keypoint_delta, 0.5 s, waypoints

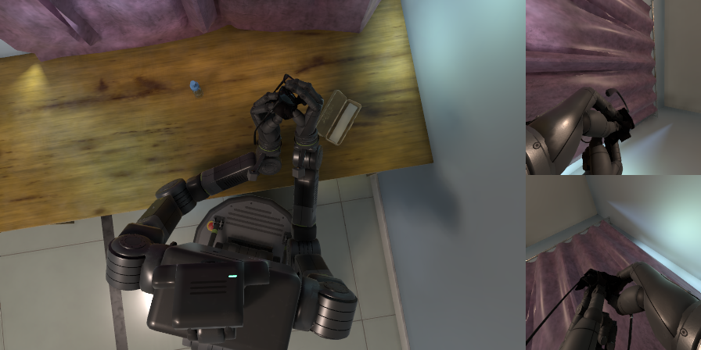R 48 911 295, -67 -43 60, 69 -67 29, 0, tips 16 43 122, 22 58 125, 6 56 124, -10 43 56, -22 42 51. L 36 901 258, 57 -79 24, 69 31 -65, 0, tips 12 -36 126, 24 -47 125, 6 -51 128, -10 -43 56, -22 -42 51. Base. Camera 1313, -1 100 10, 100 1 0

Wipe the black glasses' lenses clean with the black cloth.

R499500500t501514494i499491497m500494497r500499501l500500500 L492496505503504507503504506t504480494i498505498m499510494r500500500l500500500 B500500500
